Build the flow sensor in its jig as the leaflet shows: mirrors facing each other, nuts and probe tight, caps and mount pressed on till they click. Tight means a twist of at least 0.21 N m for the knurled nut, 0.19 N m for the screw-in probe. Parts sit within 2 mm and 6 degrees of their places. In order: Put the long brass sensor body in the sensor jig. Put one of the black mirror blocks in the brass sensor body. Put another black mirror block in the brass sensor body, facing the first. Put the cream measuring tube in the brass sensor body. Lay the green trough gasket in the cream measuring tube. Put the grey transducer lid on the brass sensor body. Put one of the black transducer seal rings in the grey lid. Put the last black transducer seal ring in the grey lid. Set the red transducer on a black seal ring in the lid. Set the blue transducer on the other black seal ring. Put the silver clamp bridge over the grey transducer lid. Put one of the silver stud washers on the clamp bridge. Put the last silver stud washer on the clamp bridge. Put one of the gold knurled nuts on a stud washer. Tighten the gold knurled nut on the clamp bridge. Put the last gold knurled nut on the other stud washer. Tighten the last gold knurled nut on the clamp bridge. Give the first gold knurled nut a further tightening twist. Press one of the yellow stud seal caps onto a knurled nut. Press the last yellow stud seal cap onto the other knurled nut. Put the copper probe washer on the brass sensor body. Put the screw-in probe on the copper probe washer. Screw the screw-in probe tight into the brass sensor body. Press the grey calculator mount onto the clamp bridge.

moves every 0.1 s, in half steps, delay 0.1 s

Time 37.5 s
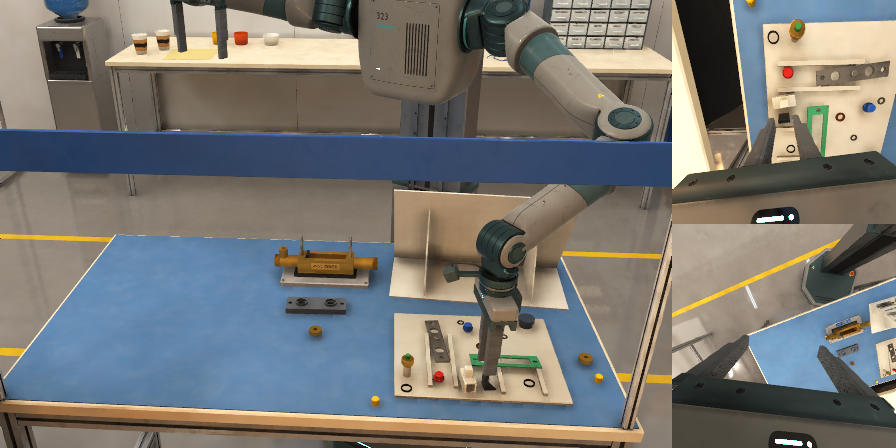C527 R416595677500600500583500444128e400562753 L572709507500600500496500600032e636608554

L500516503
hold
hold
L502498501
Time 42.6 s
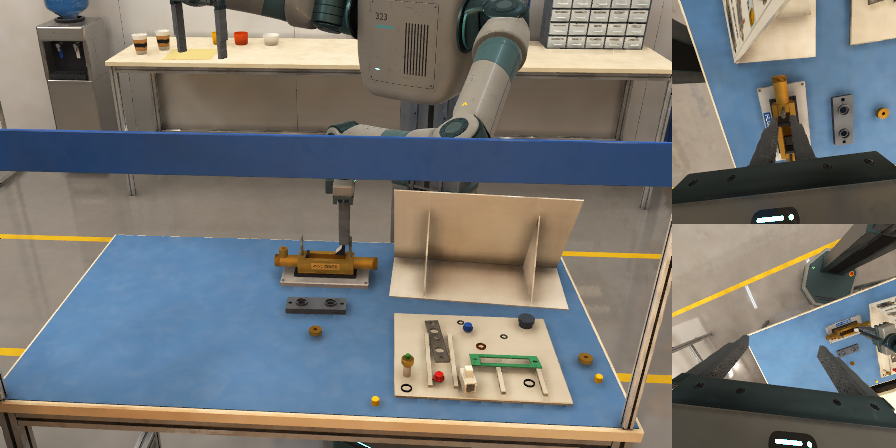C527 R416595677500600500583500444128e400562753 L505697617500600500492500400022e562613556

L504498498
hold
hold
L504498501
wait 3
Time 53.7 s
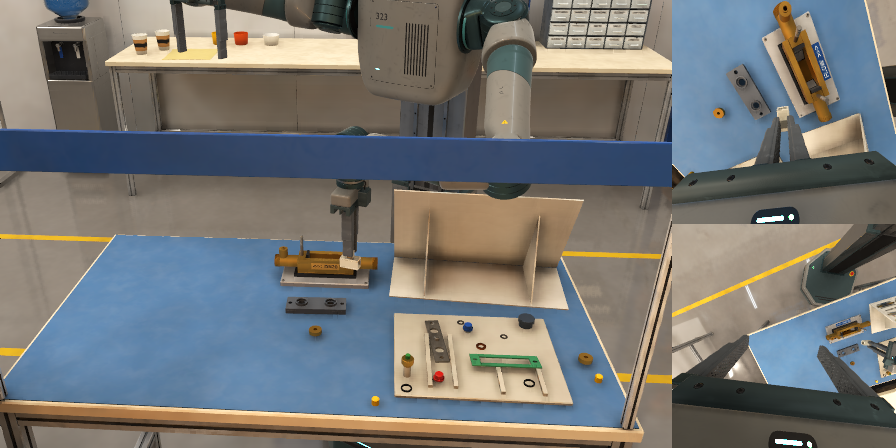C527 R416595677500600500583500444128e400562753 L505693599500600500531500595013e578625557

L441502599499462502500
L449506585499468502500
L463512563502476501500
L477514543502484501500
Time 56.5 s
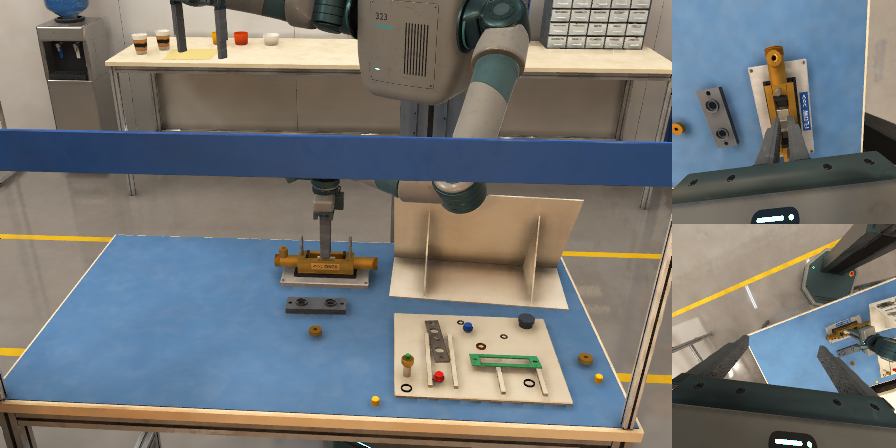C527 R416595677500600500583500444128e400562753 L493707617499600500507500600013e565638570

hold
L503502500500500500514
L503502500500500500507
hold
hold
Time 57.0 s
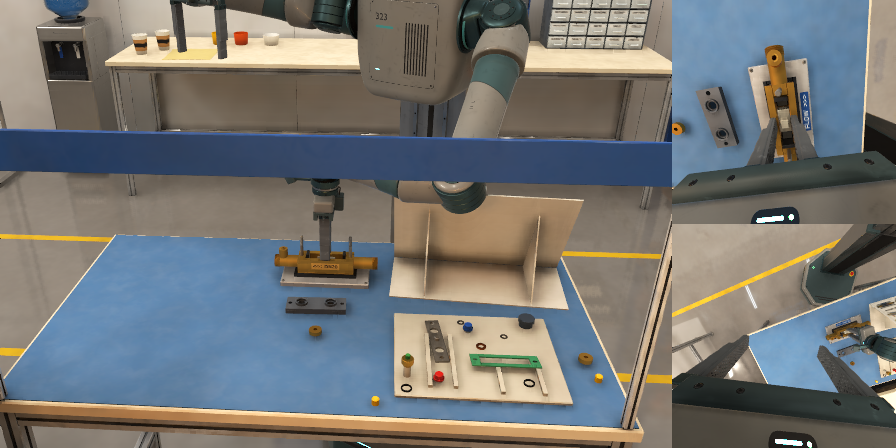C527 R416595677500600500583500444128e400562753 L493708617500600500507500600020e565638571

L503490503
L503476503
L504462493
L505454478
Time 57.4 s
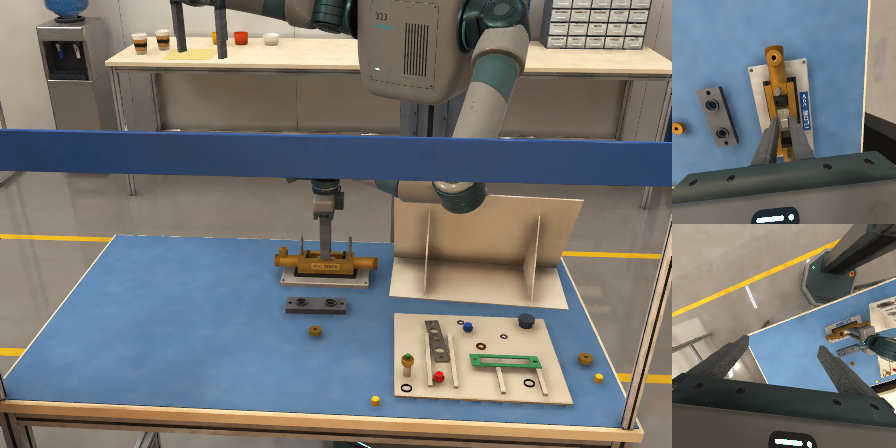C527 R416595677500600500583500444128e400562753 L493706617499600500507500600020e565637570

L514458455497500500500
L529470431
L551488415496500499500
L572500404494500501500
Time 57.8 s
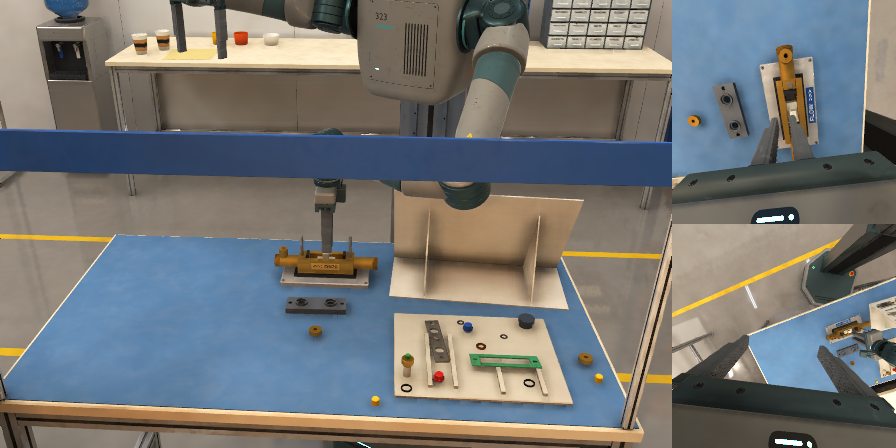C527 R416595677500600500583500444128e400562753 L496700609499600499507502600020e571632564

L589508403494500501500
L598512405494500501500
L603514408
L603514411496500499500
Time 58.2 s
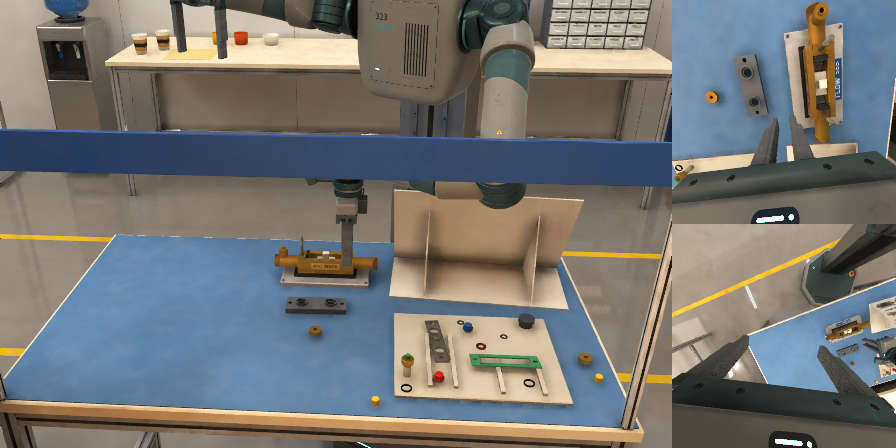C527 R416595677500600500583500444128e400562753 L511701592499600495507505600020e590628557

L604514410494500501500
L604512410494500501500
L606514411494500501500e614460488
L606512411494500501500
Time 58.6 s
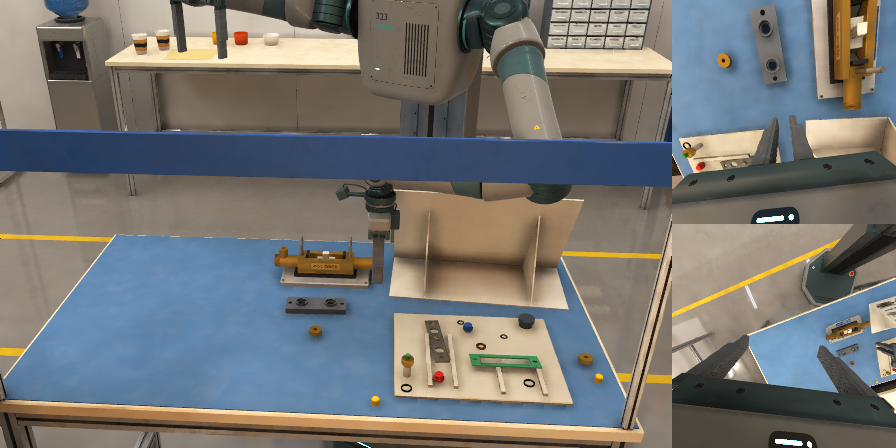C527 R416595677500600500583500444128e400562753 L528704577499600493507507599020e611623554

L604512413494500501500
L606512411494500501500
L606514411493498499500
L604514410
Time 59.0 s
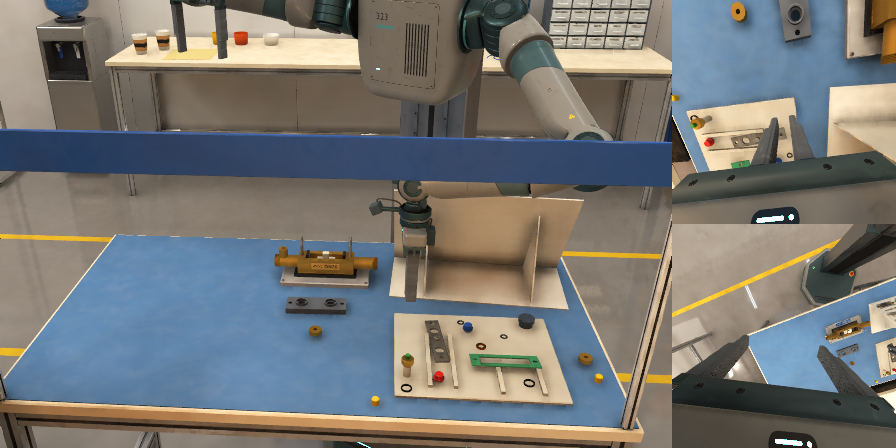C527 R416595677500600500583500444128e400562753 L546706562499599490507510599020e630616555

L603514411494500501500
L603512411494500501500e582458517
L604512413494500501500e576458519
L606512411494500501500e567462520
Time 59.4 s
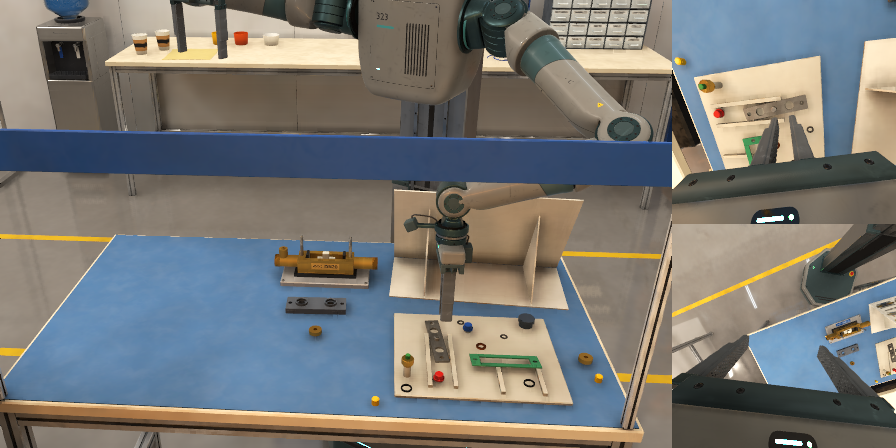C527 R416595677500600500583500444128e400562753 L563709546499599487507513599020e644609558

L604514413494500501500e561466520
L600514414494500501500e554468519
L591510422494500501500
L579508433494500501500
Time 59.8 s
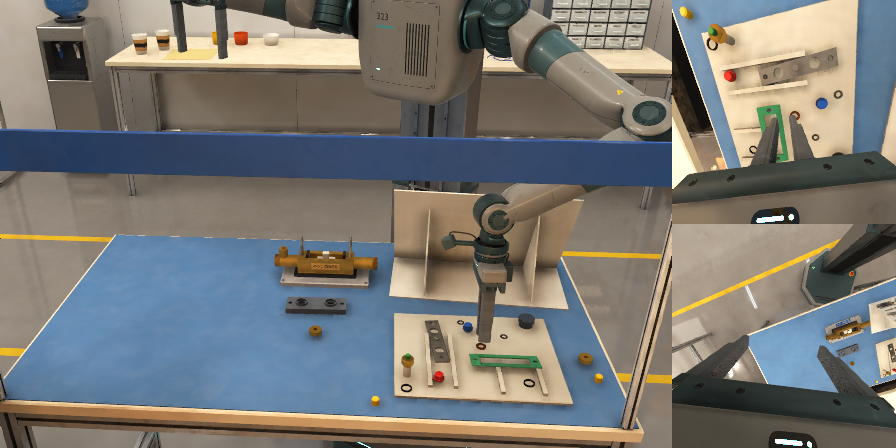C527 R416595677500600500583500444128e400562753 L580711531499599484507516598020e655603561

L561506449
L546504463496500499500
L529502478
L519500487
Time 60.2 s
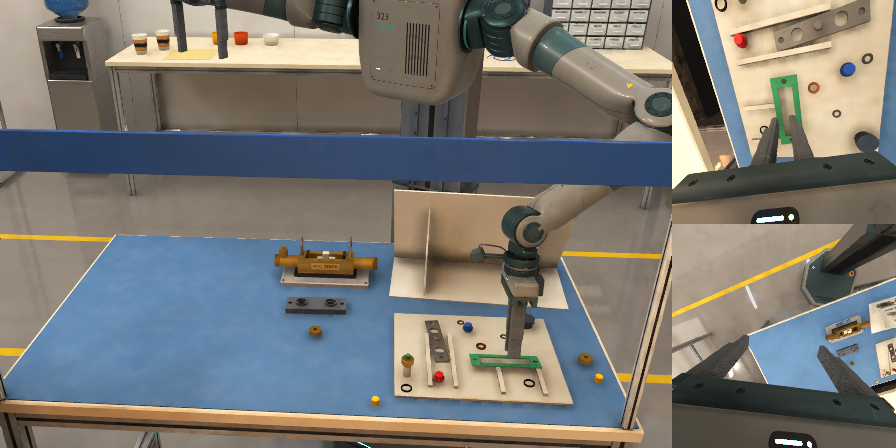C527 R416595677500600500583500444128e400562753 L591713522499598482507518598020e658601563

L508498494
L504498498
hold
hold
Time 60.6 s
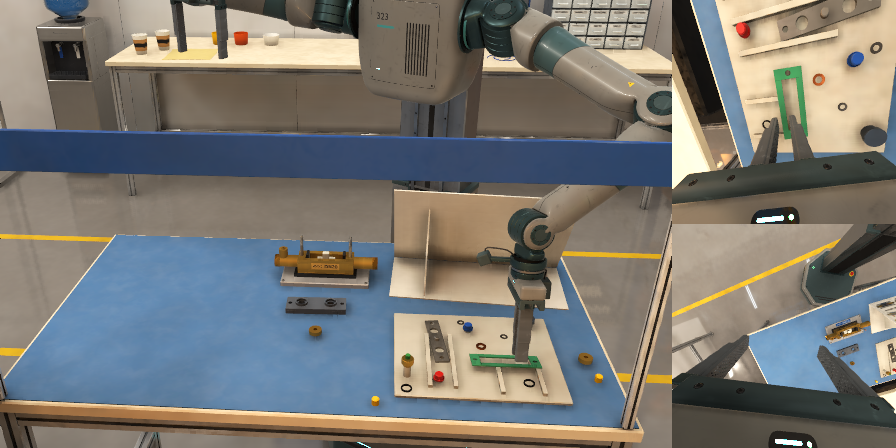C527 R416595677500600500583500444128e400562753 L592713521499598481507519598020e659601563

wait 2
L500510500502500501500
L501520498504500501500
L503528497
L503524497
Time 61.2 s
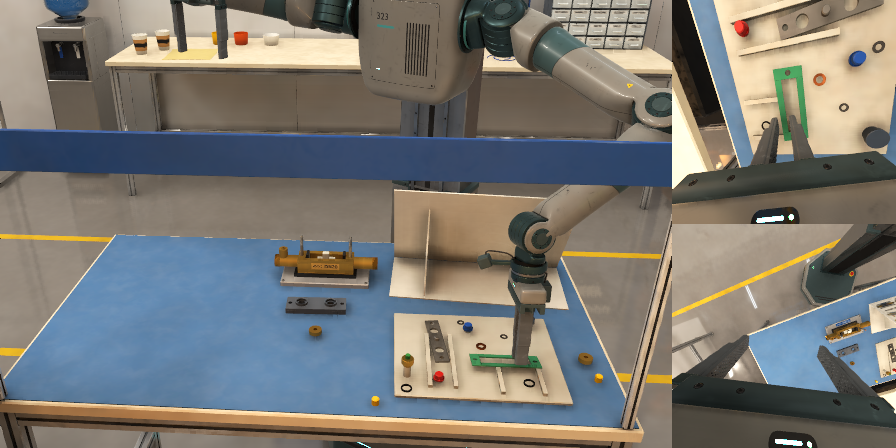C527 R416595677500600500583500444128e400562753 L592716520499599483507517598020e658602563

L501516498
hold
hold
hold
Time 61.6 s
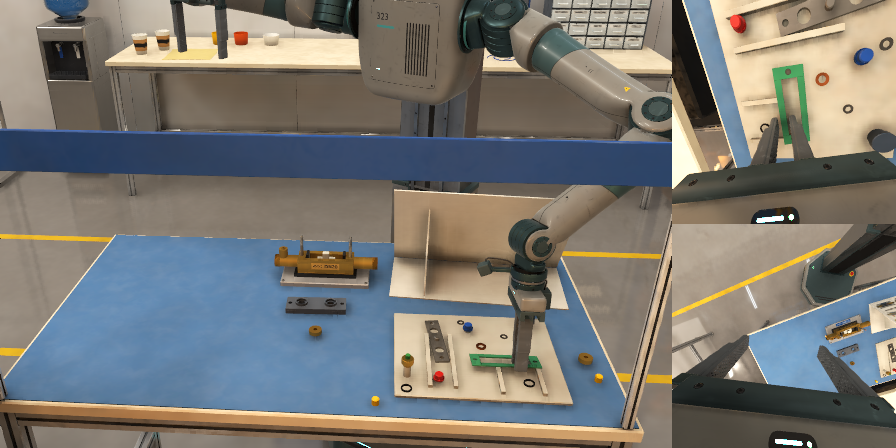C527 R416595677500600500583500444128e400562753 L592718520499599483507517598020e657604563

L502498501500500500489
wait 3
L502500501500500500497
hold
hold
L502484501
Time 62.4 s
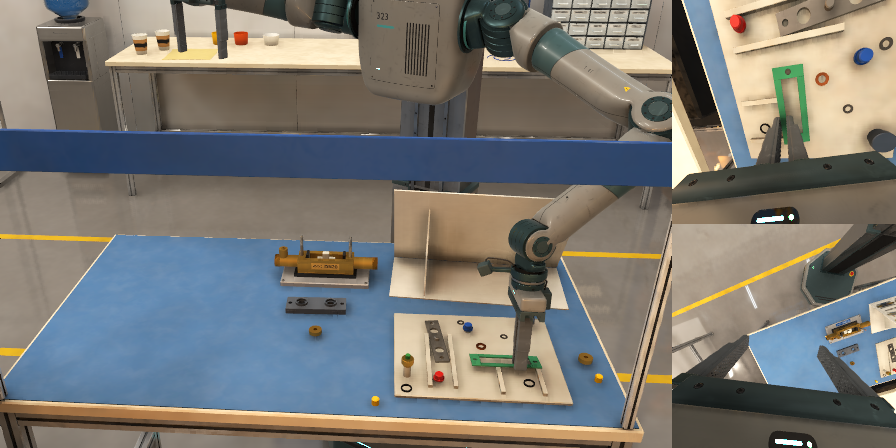C527 R416595677500600500583500444128e400562753 L592718520499599483507517598010e657604563

L499466502
L489444507
L472430515
L443428531501500498500
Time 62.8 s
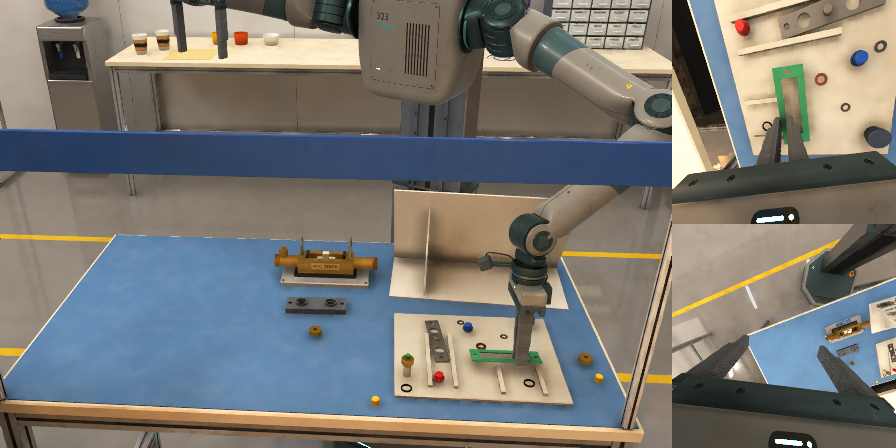C527 R416595677500600500583500444128e400562753 L591712520499599483507517598010e658601563

L413438545503500500500
L390454554506500499500e439508464
L380466559506500499500
L379474563506500499500
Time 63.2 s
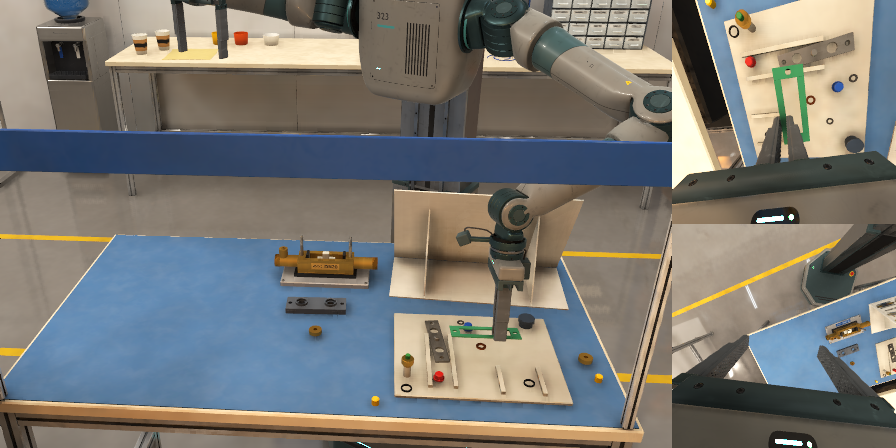C527 R416595677500600500583500444128e400562753 L577702528499599485507515599010e650601558

L380478569506500499500
L383480577506500499500
L387482583506500499500
L392482589507500501500
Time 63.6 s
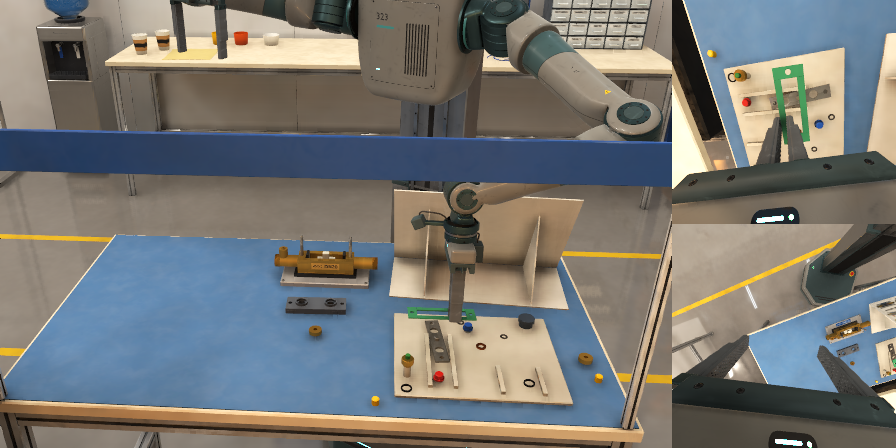C527 R416595677500600500583500444128e400562753 L556699539499599488507512599010e635607553

L398482594507500501500e402526480
L403480601507500501500
L409480606506500499500
L415482611506500499500
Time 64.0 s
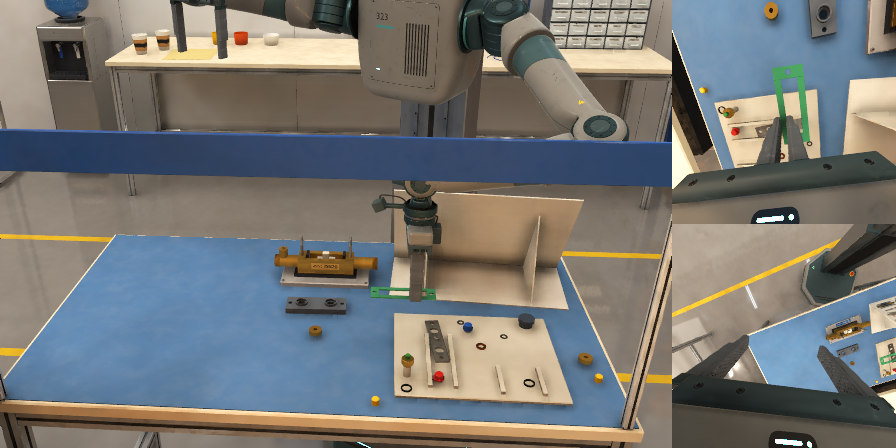C527 R416595677500600500583500444128e400562753 L538696555499600492507508599010e619612550

L419482615506500499500
L424482619507500501500
L426482620507500501500
L427482619507500501500
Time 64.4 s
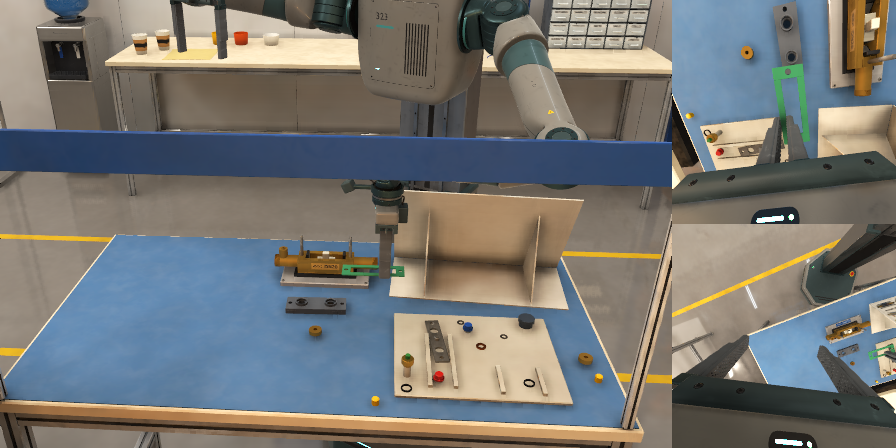C527 R416595677500600500583500444128e400562753 L523693575500600495507505600010e602618551

L427480619506500499500
L428480617506500499500e383524525
L429482616506500499500
L437486604
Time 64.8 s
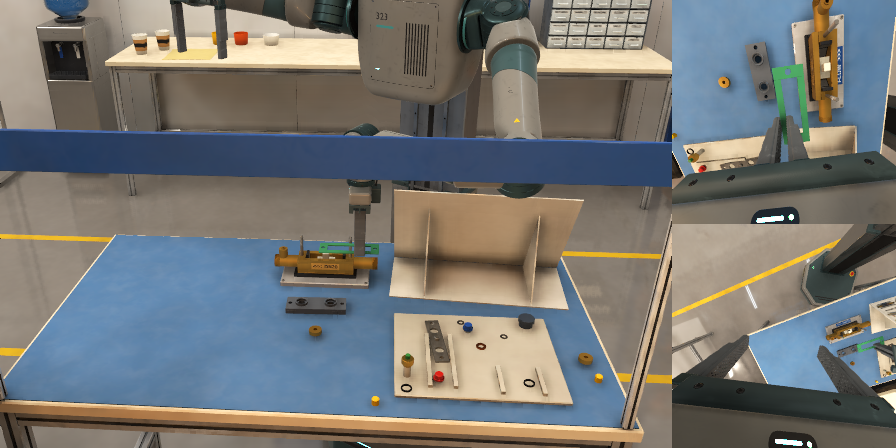C527 R416595677500600500583500444128e400562753 L510690595500600498507502600010e582622555

L447492591504500501500
L461502569504500501500
L475510549
L487512528
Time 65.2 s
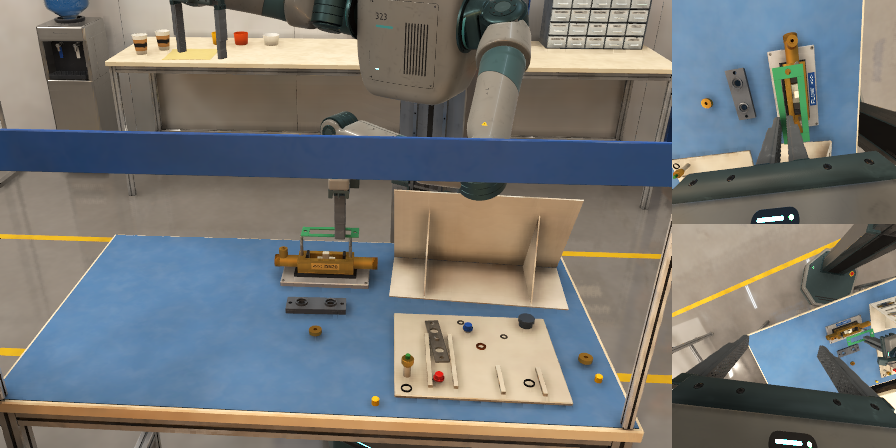C527 R416595678500600500583500444128e400562753 L501689610500600501507499600010e569626560

L494510513
L499506504
hold
hold
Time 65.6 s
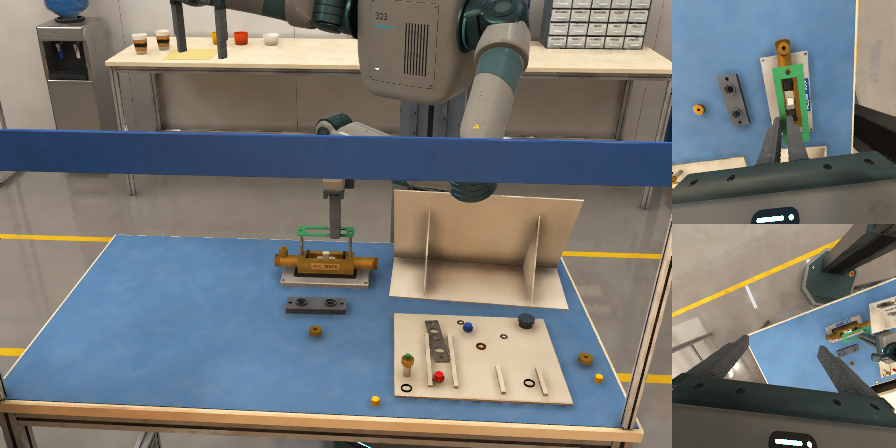C527 R416595677500600500583500444128e400562753 L499691612500600501507499600010e568627561

hold
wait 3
L506498499
hold
hold
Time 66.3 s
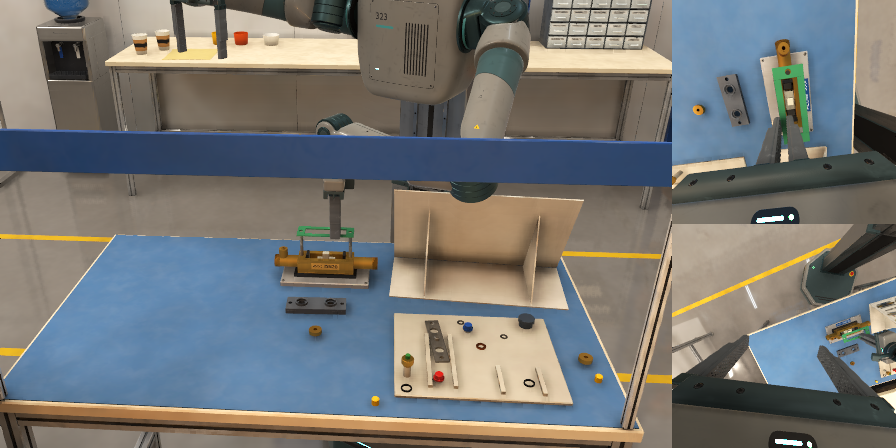C527 R416595677500600500583500444128e400562753 L500691612500600501507499600010e569627561

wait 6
L500504500502502501500
L500510500
L500514500
L502516501
